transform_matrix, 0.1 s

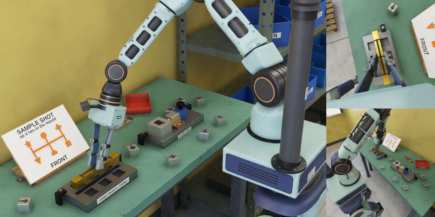R 463 291 96, 1 41 -91, 100 -3 -1, 21. Base. Camera -508 1223 987, 53 -70 -47, -80 -60 -3
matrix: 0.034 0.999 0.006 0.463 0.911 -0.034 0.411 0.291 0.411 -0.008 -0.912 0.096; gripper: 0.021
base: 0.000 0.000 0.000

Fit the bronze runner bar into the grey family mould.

matrix: 0.026 1.000 0.004 0.461 0.908 -0.025 0.417 0.291 0.417 -0.007 -0.909 0.089; gripper: 0.010
